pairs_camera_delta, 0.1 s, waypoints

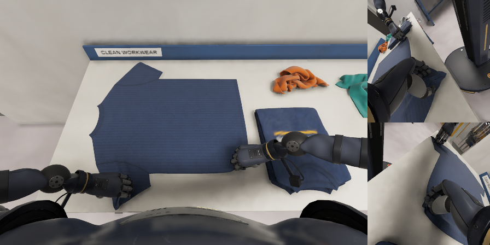R 222 172 656, 0 50 87, -100 0 -1, 0, tips 15 49 120, 21 59 125, 4 56 124, -12 52 122, -28 54 109. L -231 256 608, 5 49 87, -100 2 5, 38, tips 15 -24 123, 21 -76 125, 4 -77 125, -13 -76 122, -28 -78 109. Base. Head 0 60. Camera 1470, 0 -50 -87

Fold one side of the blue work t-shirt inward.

R: position x=+0 y=+0 z=+1 rotation rx=-0.1 ry=+0.3 rz=+0.4 thumb thumb_x=+6 thumb_y=+26 thumb_z=-17 index index_x=-2 index_y=-22 index_z=-10 middle middle_x=+1 middle_y=-8 middle_z=-4 ring ring_x=+0 ring_y=+2 ring_z=+0 little little_x=+0 little_y=+0 little_z=+0 | L: position x=-2 y=+1 z=+2 rotation rx=+0.1 ry=-0.6 rz=+0.1 grip=+16 thumb thumb_x=+0 thumb_y=+14 thumb_z=+1 index index_x=+0 index_y=-1 index_z=+0 middle middle_x=+0 middle_y=-1 middle_z=+0 ring ring_x=+0 ring_y=-1 ring_z=+0 little little_x=+0 little_y=-1 little_z=+0 | head pan=-0.4 tilt=+0.0
